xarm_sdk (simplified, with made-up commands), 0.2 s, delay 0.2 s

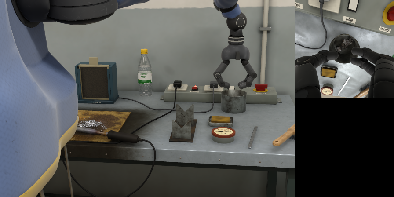R 971 -550 95, 0 0 -100, 17 -98 0, 33, tips 0 -29 159, 15 27 160, -15 27 160. Camera -696 -507 555, 94 18 -29, 18 -98 -3
arm.set_servo_cartesian([970.9, -550.3, 95.2, -179.9, 0.2, 10.0])
arm.set_gripper_position(186)
arm.move_thumb(0.0, -28.9, 158.7)
arm.move_index(15.2, 26.8, 160.3)
arm.move_middle(-15.2, 27.0, 160.2)

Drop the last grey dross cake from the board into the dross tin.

arm.set_servo_cartesian([951.1, -553.6, 151.0, -179.8, 0.2, 10.0])
arm.set_gripper_position(370)
arm.move_thumb(0.0, -46.4, 175.4)
arm.move_index(15.2, 43.9, 176.4)
arm.move_middle(-15.2, 43.7, 176.2)
